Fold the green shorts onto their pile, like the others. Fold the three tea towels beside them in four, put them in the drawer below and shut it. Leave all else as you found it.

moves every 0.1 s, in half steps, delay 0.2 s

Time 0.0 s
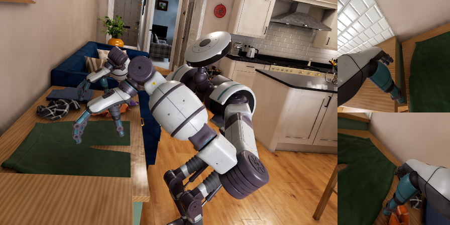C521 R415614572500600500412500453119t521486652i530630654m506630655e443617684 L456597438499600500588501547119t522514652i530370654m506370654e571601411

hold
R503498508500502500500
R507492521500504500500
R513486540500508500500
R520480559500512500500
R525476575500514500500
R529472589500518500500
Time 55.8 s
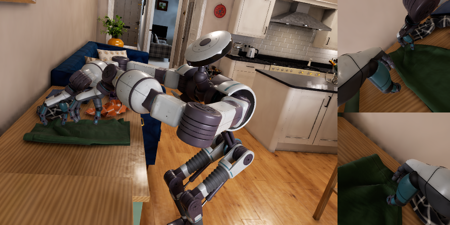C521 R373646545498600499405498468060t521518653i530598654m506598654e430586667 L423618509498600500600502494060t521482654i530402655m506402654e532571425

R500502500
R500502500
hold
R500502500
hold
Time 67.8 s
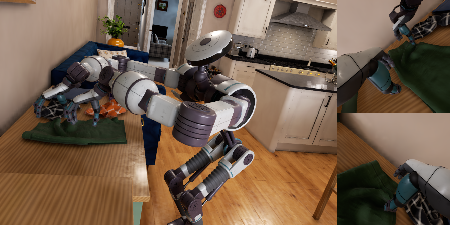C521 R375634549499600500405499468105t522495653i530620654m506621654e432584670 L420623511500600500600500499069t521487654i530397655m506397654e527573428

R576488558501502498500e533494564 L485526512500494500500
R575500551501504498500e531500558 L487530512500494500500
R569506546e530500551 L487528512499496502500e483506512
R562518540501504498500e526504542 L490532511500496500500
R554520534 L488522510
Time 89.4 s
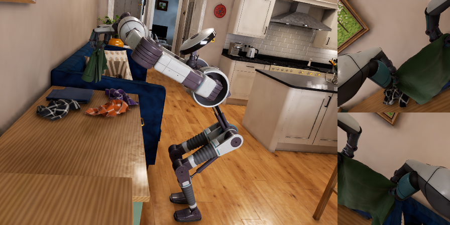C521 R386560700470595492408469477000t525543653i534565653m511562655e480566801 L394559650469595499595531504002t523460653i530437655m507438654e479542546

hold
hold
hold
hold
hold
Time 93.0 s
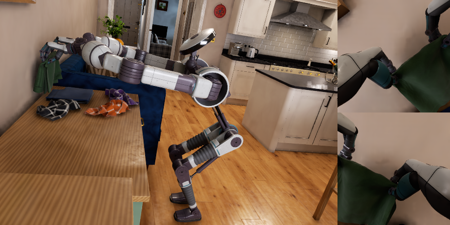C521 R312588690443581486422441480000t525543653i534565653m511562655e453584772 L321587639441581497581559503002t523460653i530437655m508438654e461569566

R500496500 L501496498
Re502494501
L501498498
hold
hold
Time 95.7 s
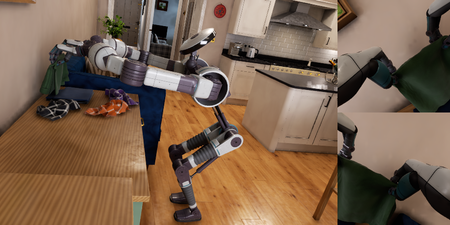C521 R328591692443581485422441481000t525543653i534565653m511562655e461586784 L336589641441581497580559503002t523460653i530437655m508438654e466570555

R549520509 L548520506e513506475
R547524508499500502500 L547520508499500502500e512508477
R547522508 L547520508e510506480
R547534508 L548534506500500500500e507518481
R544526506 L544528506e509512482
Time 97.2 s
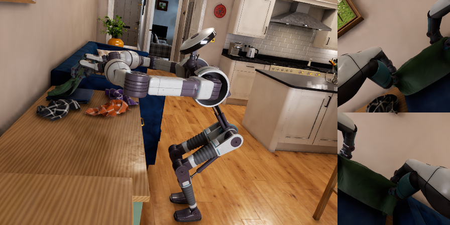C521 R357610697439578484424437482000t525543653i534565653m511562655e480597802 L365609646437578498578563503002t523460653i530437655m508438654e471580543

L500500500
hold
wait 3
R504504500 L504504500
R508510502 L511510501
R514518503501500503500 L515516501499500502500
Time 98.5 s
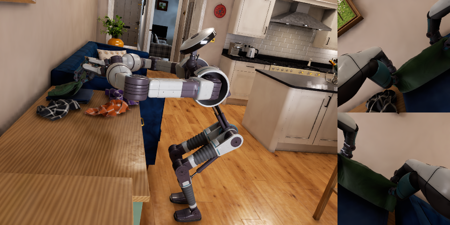C521 R362618697438577485425437481000t525543653i534565653m511562655e483600805 L370616647437577497577563503002t523460653i530437655m508438654e472584542

R522538505 L523538503e502522496
R521538504 L521538502e502520496
R519538503 L521538504
R519542503 L521538504
R519540503 L519540503
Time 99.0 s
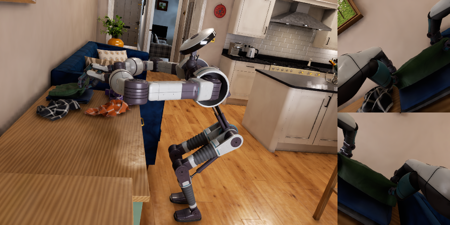C521 R368628698437576485426436481000t525543653i534565653m511562655e487603807 L376626647436577497577564503002t523460653i530437655m508438654e472589541

R517540502 L517542502e502522501
R513536502 L514538503e500518504
R510532503 L512532504e500518504
R508528502 L508526502e500514500
R504518500 L504516500i498528487
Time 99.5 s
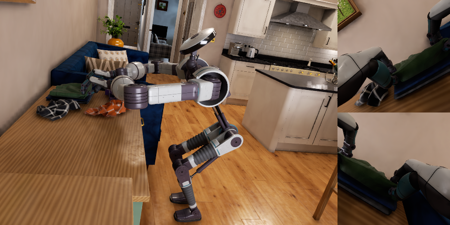C521 R372638699437576485426436481000t525543653i534565653m511562655e490607808 L380636648436577497577564503002t523460653i530436655m508438654e472595541

R502510501 L503510499
hold
R500502500 Lt503461484m499512494
hold
hold
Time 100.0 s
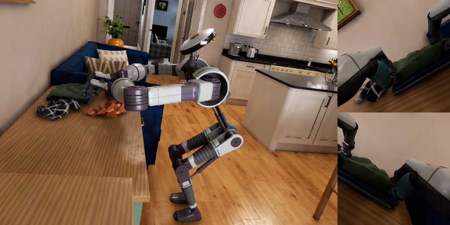C521 R373640699437576485426436481000t525543653i534565653m511562655e491608809 L381638648436577497576564503002t524460653i530437655m507438654e472597541

hold
Lt503460483
Rt501535485 Lt503461484
R497500501t500527490i495488494m496492495 L498498499t501469489i498517493m503505497
R496498500t497505497i496504499m496508498 L496496498t499491497i499495499m502487501
R496496500t496485501i496521502m497521500 L496496500t498511500i500478501m501475502
R496494500t497480501i498524501m498528501 L494496499t499517500i502475500m501472501
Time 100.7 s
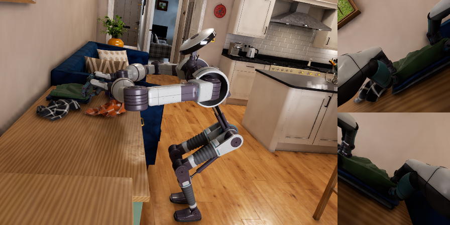C521 R372639699437576485426436481001t524544652i532568653m508564654e490608808 L381637648436577498577564503003t523459653i528435656m505436654e472596541

R494494499t498478501i498523501m498523500 L496494500t499520500i501476498m501480499
R494494499t500489500i499509500m499511499 L496494500t500510500i501489498m501491499
R496494498498498499500t500498500i500501500m500502499 L496494500t500502500i500497499m500498500
R496494498m500499500 L496494500
R496494500 L496494498m500501500
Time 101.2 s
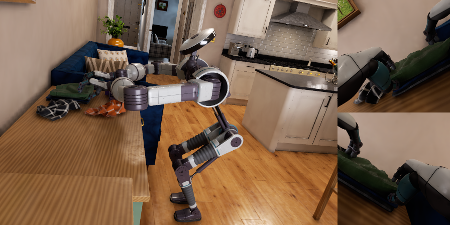C521 R371638699437577485426436481049t521523653i529593655m506592654e490607808 L379636648436577497577564503048t521476653i530408654m506408654e472596541

R496496500t500502500 L496494498
R496494500t500501500 L495494497
R496494500 L496494500
R494494499 L496494500
R496496498 L496496500
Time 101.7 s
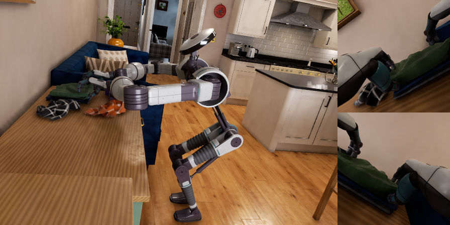C521 R370637699438577484426436481046t521525653i530591655m506591654e489607808 L378635648436577497577564503046t522475653i530409654m506409654e472595541

L496498498
R498498499
Rt500501500
R500500500 Lt500499500
hold
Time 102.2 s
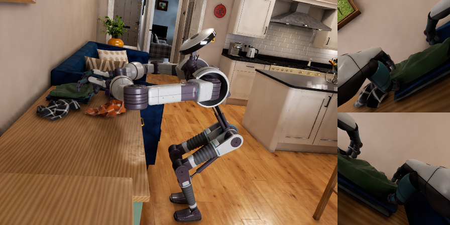C521 R369636699438577484426436481046t521525653i530591655m506591654e489607808 L378634648436577497577564503046t522476653i530409654m506409654e472595541

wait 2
R511494501501500498500 L510494503498500499500t499499500e499490502
R523488503 L522488505e501484498
R538478508501500498500 L538476505499500497500e504482493
R548472511 L549472505e505482489
R553462511500500496500 L555462503500500496500e507476486
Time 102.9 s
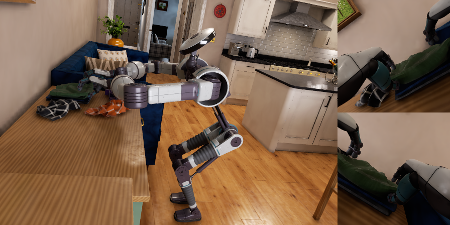C521 R374634699439577484425437481045t521525653i530591655m506591654e491605810 L382632648437577497577563503045t521474653i530409654m506409654e473593541

R550458512501502494500 L554458500501500494500t500501500e508472488
R539452511503502486500 L542454497500500487500e508464488
R530450511505504478500 L533452492500502478500e510454489
R524448510507504472500 L527450487499502470500e512448486
R519448512507504468500 L524450483501502467500e515444483
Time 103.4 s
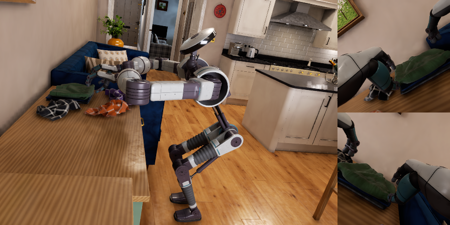C521 R385623703446583486419444481045t521525653i530591655m506591654e497597814 L394621648444583498583556503046t521475653i530409654m506409654e475585537

R516444513507504468500 L522448478501504467500
R515440514507504468500 L520444474501504467500
R512444517507504468500 L518446469501502467500
R506444519507506468500 L514446467501502467500
R501446516505506471500 L511450465499504470500e519460485
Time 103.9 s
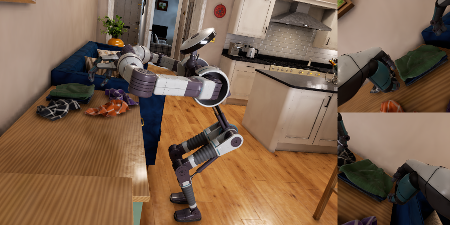C521 R391609707471595494406470482045t521525653i530591655m506591654e492588812 L402608642470595499595530501046t521475653i530409654m506409654e480572532

R500452513505504476500e469468478 L507458468499504475500e517464488
R498464513505502480500 L505468473501502480500
R496472509505502487500 L501474480500500487500
R498488504 L500488491499500493500
hold
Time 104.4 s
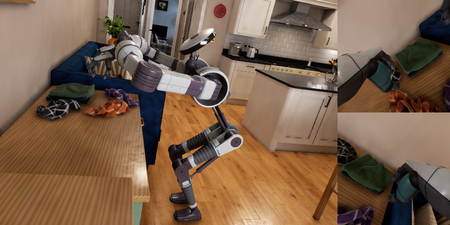C521 R392598710491600499402491484045t521525653i530591655m506591654e485582807 L404598634491600500600509498046t521475653i530409654m506409654e483565529

R499500502 L500500500
hold
hold
B494501500
B484503500
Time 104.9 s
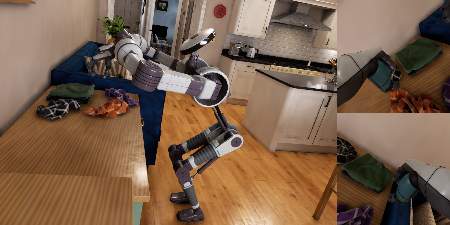C521 R392598710491600499402491484045t521525653i530591655m506591654e485581806 L404597634491600499600509498046t521475653i530409654m506409654e483564529

B471504500
R509492500500500500500 B459505500
B449507500
B442508500
B437508499
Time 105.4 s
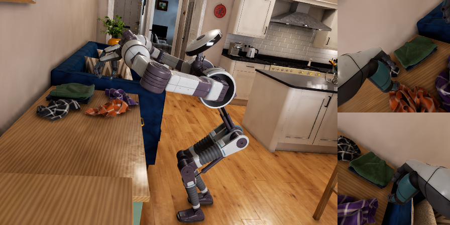C521 R408598711492600499402492484045t521525653i530591655m506591654e501581806 L420598634492600499600508498046t521475653i530409654m506409654e500564530

B434509499
B433509499
B435509500
B439508500
B445507500
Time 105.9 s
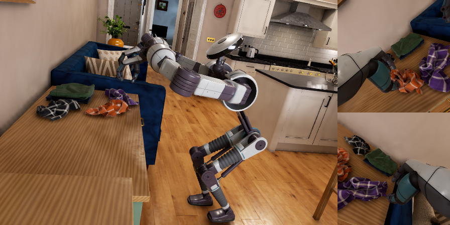C521 R443597712492600499402492484045t521525653i530591655m506591654e536581808 L456597636491600499600509498046t521475653i530409654m506409654e534564531

L496504500 B452506500
B462505500
B474504499
L494504499501500498500 B486502499
hold
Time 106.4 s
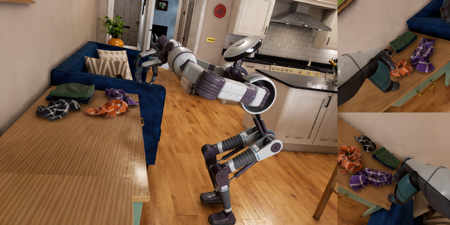C521 R467597713491600499402491484045t521525653i530591655m506591654e559581808 L480597636491600499600509498046t521475653i530409654m506409654e557564531

hold
hold
hold
L504496500
hold
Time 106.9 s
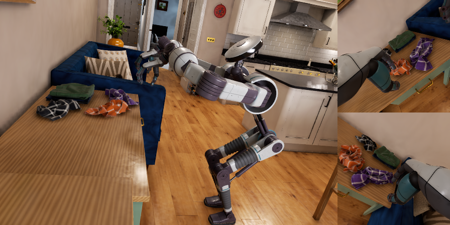C521 R467598713492600499402492484045t521525653i530591655m506591654e560581808 L479598636492600500600508498046t521475653i530409654m506409654e558565532

R500500500
hold
hold
hold
L509514504500498504500t501498500m500501500
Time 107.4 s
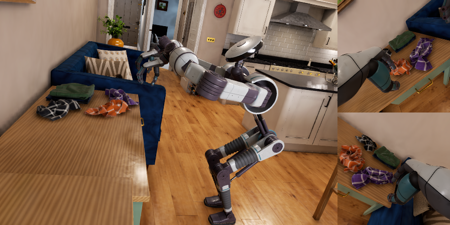C521 R467598713492600499402492484045t521525653i530591655m506591654e560581808 L479598636492600500600508498046t521475653i530409654m506409654e558565532

L515530510500498509500t501495500i500504500m500504500
L523552516500496513500
L531566522498494517500t500497500m500503500e494530499
L537582528498492521500i500500501m500501500e488536505
L540588531499490524500t500492499i500504500m500502500e481542515
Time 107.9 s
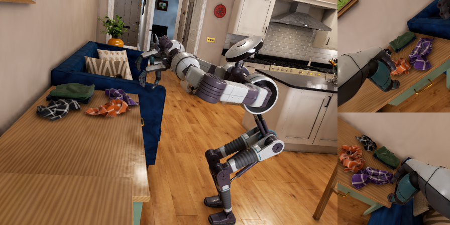C521 R468598713492600499402492484045t521525653i530591655m506591654e560581808 L484607639482598499598518501038t522471653i530413654m506413654e558569531

L540590531499490524500t500499500i500502500m500501500e476550521
L539588529499490524500t500496499i500504499m500502500e472556529
L535586529498492526500t500504500i500499500m500499500e470558532
L533582528497492528500m500499500e468560542
L532578530496494530500t500503501e467560548
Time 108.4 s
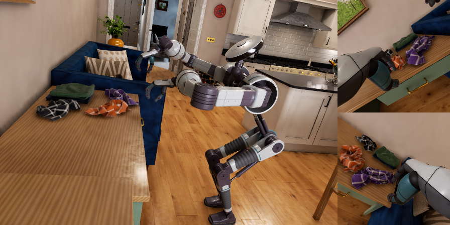C521 R467598713492600499402492484045t521525653i530591655m506591654e560581808 L493630647461592496591539509032t522467652i530416654m506415654e552583536

L529574530495496533500e466560554
L529574530495498533500e468562560
L528572530495496533500e468564564
L524570528495496533500e470562568
L521568524495496533500
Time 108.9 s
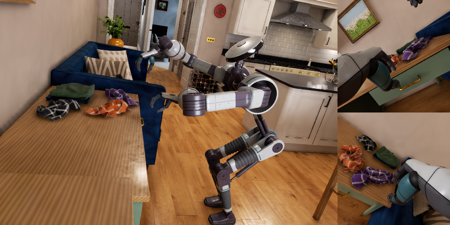C521 R468598713492600499402492484045t521525653i530591655m506591654e560581808 L500648654436577491576564511036t521470653i530414654m506413654e543599550

L516566517495496531500e494582548
L510564512495496531500e517614524
L503564504494498530500e531620509
L498566499493500532500e533604505
L490556497495500531500e531582505
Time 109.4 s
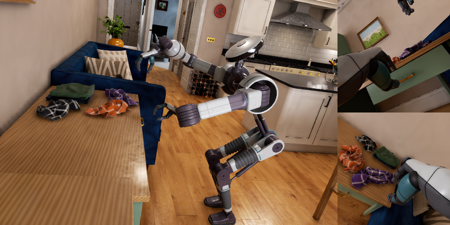C521 R468598713492600499402492484045t521525653i530591655m506591654e560581808 L503665659418555486554584509036t521470653i530414654m506413654e544623561

L487548498495500527500e530570502
L487538498496500521500e525552499
L490528497497502514500e519536498
Le510516498
L498504499499500502500
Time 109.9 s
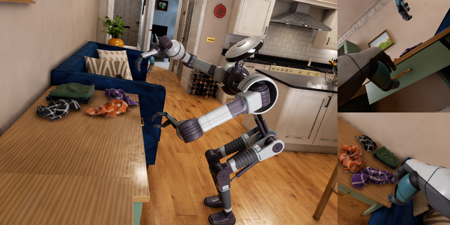C521 R467598713492600499402492484045t521525653i530591655m506591654e560581808 L499676658407535485534594505036t521470653i530414654m506413654e551639562

hold
hold
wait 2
L498500499
L497502501
hold
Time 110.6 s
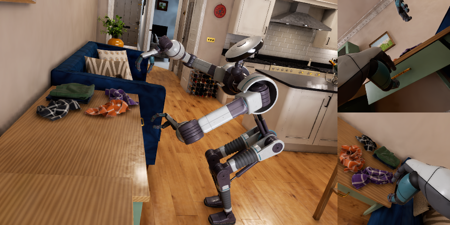C521 R468598713492600499402492484045t521525653i530591655m506591654e560581808 L499676658407534485534594505036t521470653i530414654m506413654e551640562

hold
hold
L494498499e507508495
L487496498e513514488
L478496495e520520483
L470496494e525524481
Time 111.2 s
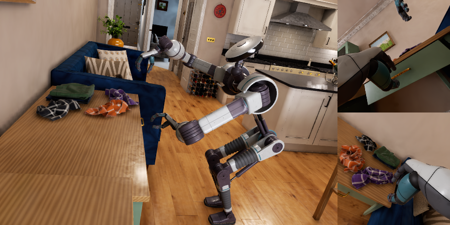C521 R468598713492600499402492484045t521525653i530591655m506591654e560581808 L498675658407535485534594505036t521470653i530414654m506413654e552642561

L464498491502500501500e528526480
L462496492e527526482
L459500493e526528484
L459502493e526528488
L463502493e525526490
